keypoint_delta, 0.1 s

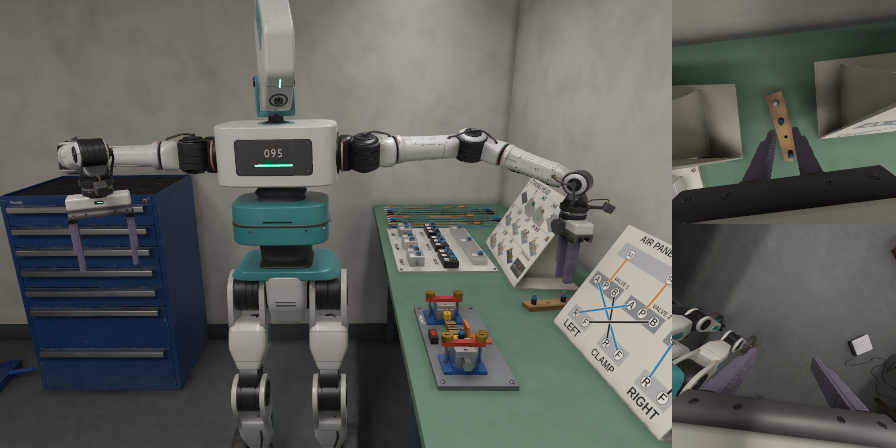R -540 393 1009, 0 100 0, -91 0 -42, 100. L 615 508 1156, -1 100 0, 2 0 -100, 31. Base. Camera 602, 0 29 96, 100 2 0

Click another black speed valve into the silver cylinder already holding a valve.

R500500500 L506507506501501499505501499 B500500500
